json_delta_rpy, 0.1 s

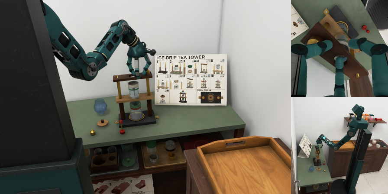R 448 -317 284, 1 0 -100, -35 94 0, 39, tips 0 -25 151, 25 14 152, -25 15 152. Base. Camera -653 -285 743, 88 -4 -47, -9 -99 -7

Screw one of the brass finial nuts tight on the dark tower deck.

{"arm": {"position": {"x": 5.4, "y": 0.8, "z": -0.1}, "thumb": {"thumb_x": 0.0, "thumb_y": -1.0, "thumb_z": 0.7}}}
